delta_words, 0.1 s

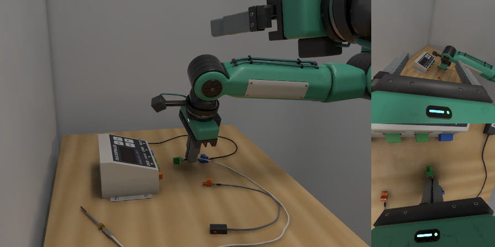R 17 347 864, -13 93 34, -33 -37 87, 3. L 91 36 537, -56 18 81, 82 0 57, 110. Camera 1225, 0 30 95, 100 -1 0

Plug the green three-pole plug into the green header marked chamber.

R left 3 up 10 near 7 tipnear 12 cw 1 tipright 4 close 3 L right 0 tipaway 0
